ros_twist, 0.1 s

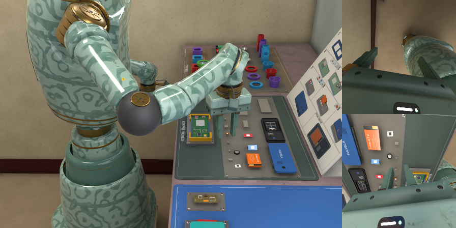R 457 -284 859, -1 -1 -100, -96 -27 1, 28. L 169 309 570, -1 -1 -100, 1 -100 1, 110. Base. Camera 366 -1147 1433, -6 86 -51, 100 5 -4

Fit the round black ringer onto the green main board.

right_twist: {linear: {x: 0.067, y: -0.040, z: -0.027}, angular: {x: -0.02, y: -0.02, z: -1.67}}
right_gripper: {position: 0.028}
left_twist: {linear: {x: 0.000, y: 0.000, z: 0.000}, angular: {x: 0.00, y: 0.00, z: 0.00}}
left_gripper: {position: 0.110}
cmd_vel: {linear: {x: 0.000, y: 0.000}, angular: {z: 0.00}}
